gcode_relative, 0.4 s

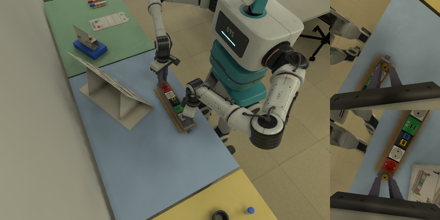R 384 -147 75, 0 -1 -100, 93 37 0, 23. L 368 138 76, 0 0 -100, 71 71 0, 24. Base. Camera 675 532 947, -22 -48 -85, -91 40 1

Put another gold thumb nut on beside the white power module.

T1 G91 G1 X-0.4 Y0.0 Z-0.1 A0.1 B0.0 C-11.7 S0.5
T2 G91 G1 X-0.4 Y0.4 Z0.9 A0.0 B0.0 C-11.5 S0.0
